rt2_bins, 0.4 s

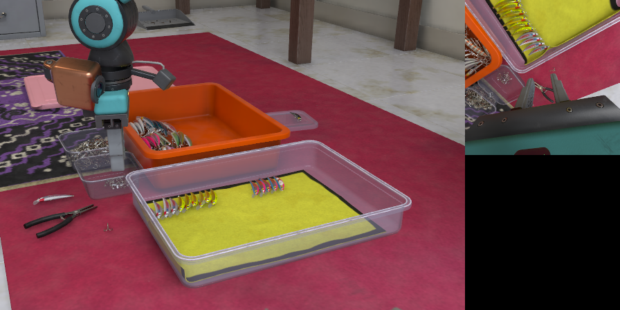R 932 218 118, 0 -1 -100, -47 88 0, 33. Camera 489 926 478, 30 -87 -40, -94 -33 0

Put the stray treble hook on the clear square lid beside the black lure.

0 133 144 79 128 127 144 179
